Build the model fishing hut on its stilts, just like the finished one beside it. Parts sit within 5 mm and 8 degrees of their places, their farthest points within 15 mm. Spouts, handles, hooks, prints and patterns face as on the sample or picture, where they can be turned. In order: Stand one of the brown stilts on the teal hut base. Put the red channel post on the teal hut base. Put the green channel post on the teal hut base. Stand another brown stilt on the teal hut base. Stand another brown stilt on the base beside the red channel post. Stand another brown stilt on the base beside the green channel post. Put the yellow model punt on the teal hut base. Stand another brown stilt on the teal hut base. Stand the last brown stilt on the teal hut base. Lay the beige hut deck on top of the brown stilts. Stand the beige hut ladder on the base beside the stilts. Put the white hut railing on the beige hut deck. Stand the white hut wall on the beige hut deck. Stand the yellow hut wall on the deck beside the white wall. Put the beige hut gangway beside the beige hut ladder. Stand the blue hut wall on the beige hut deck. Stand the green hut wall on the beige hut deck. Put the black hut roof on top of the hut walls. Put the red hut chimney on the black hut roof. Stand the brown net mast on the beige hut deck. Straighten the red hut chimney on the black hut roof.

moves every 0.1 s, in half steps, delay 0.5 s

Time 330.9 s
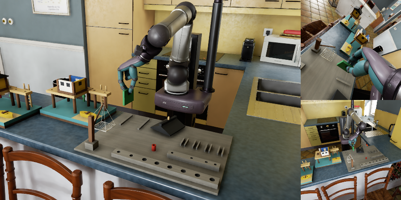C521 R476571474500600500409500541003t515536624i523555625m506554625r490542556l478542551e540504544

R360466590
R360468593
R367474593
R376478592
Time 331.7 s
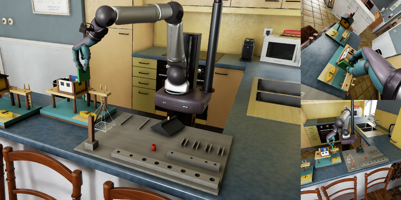C521 R430560500501600500409501542003t515536624i523555625m506554625r490542556l478542551e527504546

R466514529
R485514516
R495508509
hold
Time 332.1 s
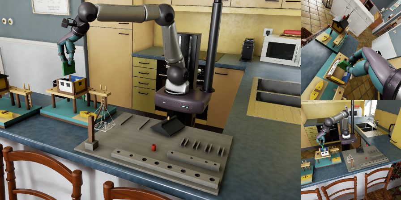C521 R410558515501600500409501542003t515536624i523555625m506554625r490542556l478542551e516508545

hold
R502500501
hold
hold
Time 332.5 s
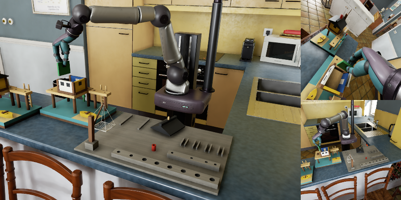C521 R405560519500600500409500542003t515536624i523555625m506554625r490542556l478542551e513509545

hold
hold
R504498501
hold
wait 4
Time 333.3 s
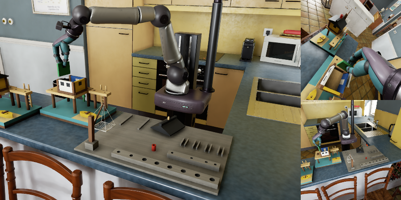C521 R405561519500600500409500542003t515536624i523555625m506554625r490542556l478542551e513509545

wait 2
R500502503502498501500
R499506502502492501500t499512496m500495498r500501500
R496510502503490503500
R497510503502492501500
R500512503
R500512503
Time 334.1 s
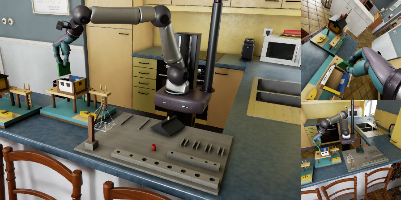C521 R406560519500600500409500542003t515536624i523555625m506554625r490542556l478542551e513509545

R502512501
R502512501
R502514501
R500516500
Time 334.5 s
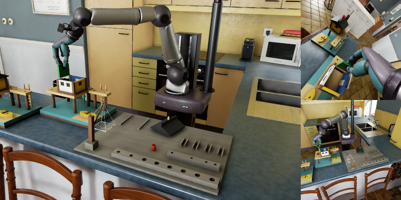C521 R405563519499600501407499538003t514537624i523555625m506555626r490543556l478542551e514508546

R500518500t502512496m499493497
R502498501
R503494500
R501494498
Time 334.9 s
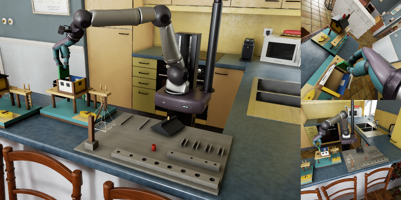C521 R405564519499600501407499538003t513537624i523555625m506555626r490543556l478542551e514508546

hold
Rt504512497
hold
R502500501503502500500
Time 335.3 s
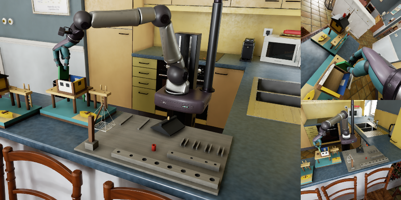C521 R405565519499600501407499538003t512537624i523555625m506555626r490543556l478542551e514508545

R498502499515508497500
R495508493528516494500
R495512493529516493500
R497512495
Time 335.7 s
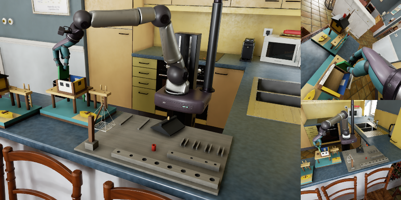C521 R405565519499600501407499538003t513537624i523555625m506555626r490543556l478542551e513509545

R499510502
R501512506
R502512504
R502514501
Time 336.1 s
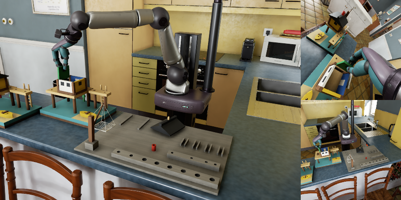C521 R404566518503599513410497543003t513537625i523555625m506555626r490543556l478542551e510513539

R502512501
R502512501
R502512501
R502514501
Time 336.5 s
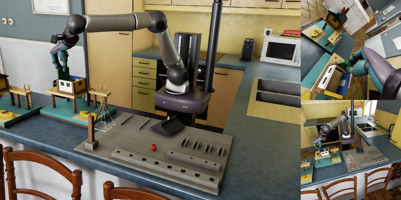C521 R404568519504599516411496545003t513537625i523555625m506555626r490543556l478542551e509514538

R502514501
R502514501
R502512501
R502512501t504512496
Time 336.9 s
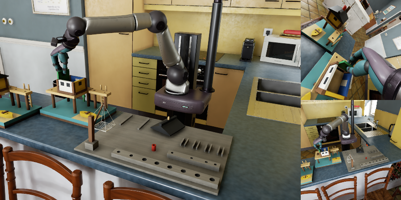C521 R404570518504599516411496545003t513537625i523555625m506555626r490543556l478542551e509514537

R502510501
hold
hold
hold
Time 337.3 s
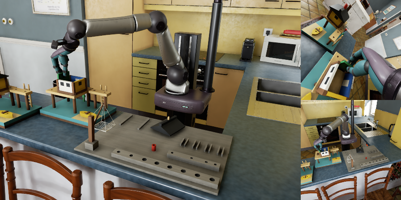C521 R404573518504599516411496545003t513537625i523555625m506555626r490543556l478542551e509515537

hold
hold
R500498503500496497500
R502498504498490496500
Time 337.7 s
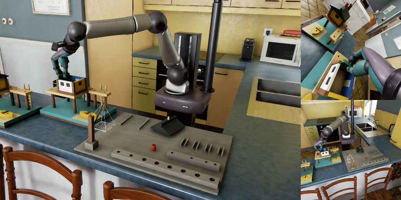C521 R404574518504599516411496545003t514537624i523555625m506555626r490543556l478542551e509515537

R502502504497490495500
R502506504
R500510503
R502512501
R502514501
R502518501
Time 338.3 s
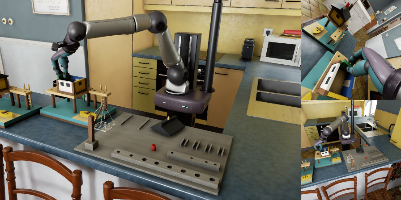C521 R404575518505599516409498542003t514537624i523555625m506555626r490543556l478542551e509514538

R502520501
R502522501
R502520501
R502518501
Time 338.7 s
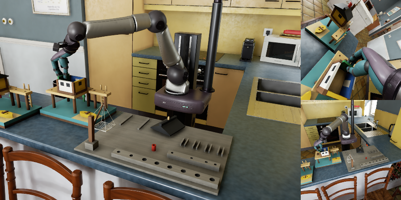C521 R404576519506599515409499540003t514537624i523555625m506555626r490543556l478542551e508514538

R502514501
hold
hold
hold
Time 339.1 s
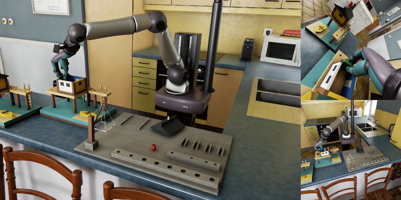C521 R404578519505599515409499540003t515536624i523555625m506554626r490543556l478542551e508515537

R502502501
R502496501
R502494501
Rt501512496
